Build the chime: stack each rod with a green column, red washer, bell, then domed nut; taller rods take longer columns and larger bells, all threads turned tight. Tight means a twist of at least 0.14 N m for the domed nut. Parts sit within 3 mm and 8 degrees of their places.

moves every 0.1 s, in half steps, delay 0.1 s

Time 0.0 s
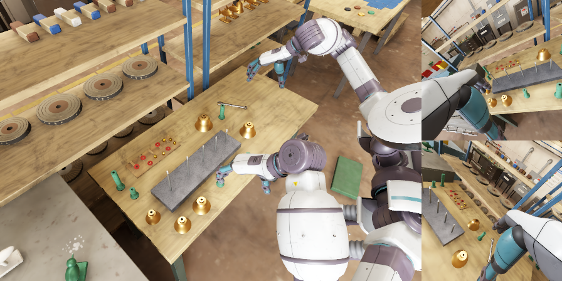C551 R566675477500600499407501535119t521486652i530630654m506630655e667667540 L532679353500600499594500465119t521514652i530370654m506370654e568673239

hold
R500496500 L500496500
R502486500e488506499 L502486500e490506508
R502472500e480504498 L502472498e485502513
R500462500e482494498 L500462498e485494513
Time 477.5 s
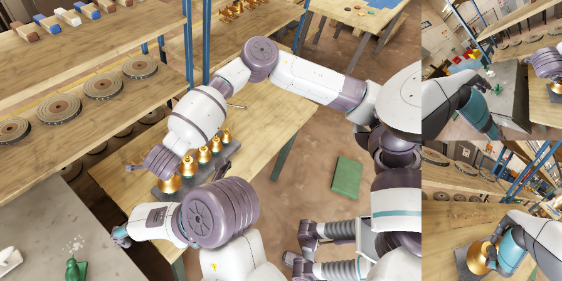C551 R466706382500600498513502599000t525542633i527570636m509554583e542621432 L477642297500600500599500490119t521514652i530370654m506370654e540647202

R501504496502604498500m500501497e473578455
R500506498500604498500e482554461
R501506496500604498500e488522460
R501506496500604498500
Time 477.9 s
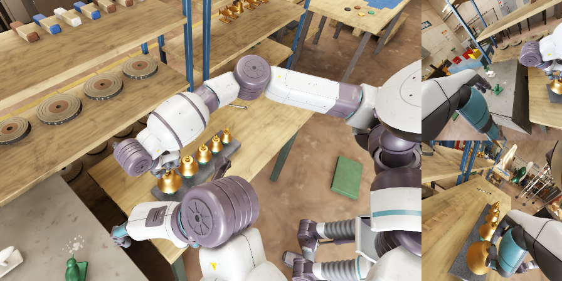C551 R466706382499600499578501563000t524543633i527570636m509555579e537631422 L477642297500600500599500490119t521514652i530370654m506370654e541647202

R499504496500604498500
R498504498498604498500
R498506498498604500500
R498506498498604500500
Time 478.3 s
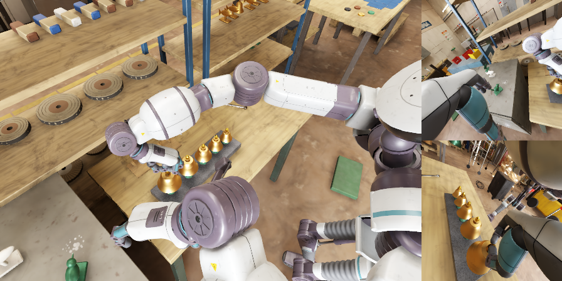C551 R466706381499600500600501492000t525543633i527570636m509555579e537637422 L477642297500600500599500490119t521514652i530370654m506370654e541647202

R497504497498606500500e524506585
R496504499498606500500e534506602
R496504499498604500500
R496504501496604501500
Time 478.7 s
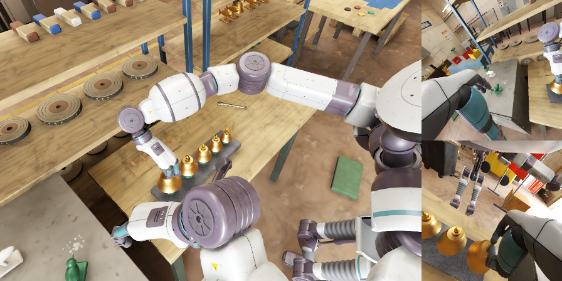C551 R465707381499600501567501426000t525542633i527570636m509555579e542638439 L478642297500600500599500490119t521514652i530370654m506370654e541647202

R496504501496604501500
R496502501496594501500
R496502501496576501500
R498502500496548501500
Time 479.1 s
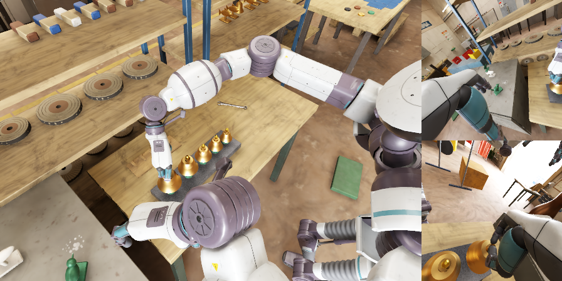C551 R465707381500600501503501400000t525542633i527570636m509555579e553635460 L478642297500600500599500490119t521514652i530370654m506370654e541647202

R498502500
hold
R498502500498500502500
hold
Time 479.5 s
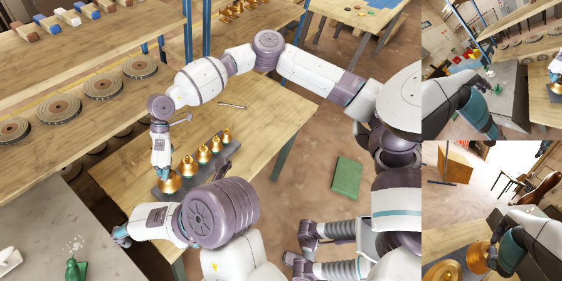C551 R465707381500600500489500401000t525542633i527570636m509555579e557632465 L478642297500600500599500490119t521514652i530370654m506370654e541647202

R500500500500500500500t500508498m500501499
hold
hold
hold
